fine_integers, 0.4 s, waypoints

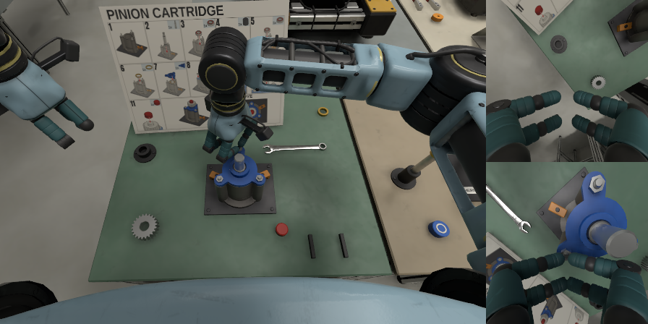R 410 16 104, 0 0 -100, -78 62 0, 3, tips 19 -10 109, 19 9 109, -19 6 108, -19 -6 108. L 372 287 216, 0 0 -100, -60 -80 0, 14, tips 19 15 109, 19 -15 109, -19 -14 109, -19 14 109. Base. Camera 120 0 545, 49 -2 -87, -3 -100 0
41030,1600,10364,13688,-28258,69,313,1861,-1031,10896,1857,901,10886,-1857,608,10813,-1857,-603,10798,37201,28711,21571,29760,-9974,-19,1366,1855,1497,10917,1857,-1489,10923,-1857,-1423,10862,-1857,1422,10863,0,0,0

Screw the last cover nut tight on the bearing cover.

41675,39,10302,-526,-31398,11,0,1861,250,9817,1857,-806,9299,-1857,-886,9451,-1857,804,9432,37192,28677,21592,29778,-9980,-27,1352,1855,1491,10921,1857,-1534,10936,-1857,-1366,10800,-1857,1370,10804,-7,0,0
